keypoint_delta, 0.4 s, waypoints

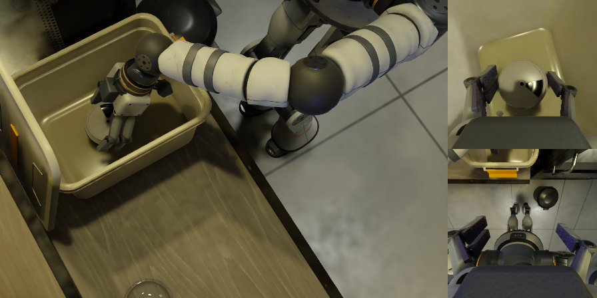R 64 839 637, 0 100 0, -53 0 85, 120. L -151 1134 424, -45 87 -21, -30 7 95, 92. Camera 1994, 7 95 31, 100 -7 0

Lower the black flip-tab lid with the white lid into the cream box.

R500500500502500496497500504 L500539500501499496498500504
